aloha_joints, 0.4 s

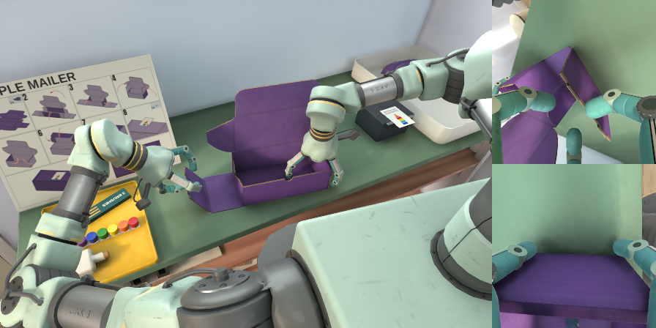R joints 91 26 -104 109 -129 98 86, 466 -106 22, 9 -10 -99, -85 51 -13, 107, tips 0 -55 147, 50 28 146, -64 33 145. L joints 39 51 -27 103 -115 105 92, 464 225 74, 4 -68 -73, 5 74 -68, 38, tips 0 21 128, 26 -15 132, -26 -15 132. Torso joints 317. Base. Camera -54 230 665, 67 -18 -73, -26 -97 0
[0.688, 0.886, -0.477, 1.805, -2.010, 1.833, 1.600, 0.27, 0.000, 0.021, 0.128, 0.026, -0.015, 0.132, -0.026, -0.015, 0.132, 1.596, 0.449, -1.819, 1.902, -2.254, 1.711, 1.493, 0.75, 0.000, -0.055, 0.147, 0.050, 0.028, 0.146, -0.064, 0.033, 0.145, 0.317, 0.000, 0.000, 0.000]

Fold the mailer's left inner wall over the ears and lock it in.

[0.730, 0.834, -0.486, 1.859, -2.028, 1.835, 1.700, 0.32, 0.000, 0.031, 0.134, 0.026, -0.015, 0.132, -0.026, -0.015, 0.132, 1.595, 0.409, -1.856, 1.876, -2.269, 1.741, 1.504, 0.56, 0.000, -0.054, 0.147, 0.044, 0.029, 0.147, -0.028, 0.022, 0.146, 0.317, 0.000, 0.000, 0.000]
